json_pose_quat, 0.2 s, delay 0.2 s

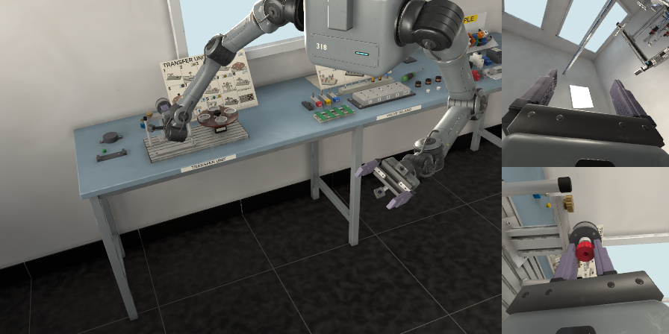R 148 -810 995, -51 -86 0, 10 -6 99, 30. L 423 290 1199, 96 -6 28, 18 90 -40, 94. Base. Camera 1270 688 1871, -61 -57 -55, -64 77 -9
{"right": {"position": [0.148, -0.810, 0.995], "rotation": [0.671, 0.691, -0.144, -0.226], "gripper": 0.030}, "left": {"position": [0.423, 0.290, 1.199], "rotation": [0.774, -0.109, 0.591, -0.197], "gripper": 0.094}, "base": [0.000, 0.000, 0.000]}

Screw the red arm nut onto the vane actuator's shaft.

{"right": {"position": [0.148, -0.811, 0.996], "rotation": [0.524, 0.692, 0.141, -0.476], "gripper": 0.045}}
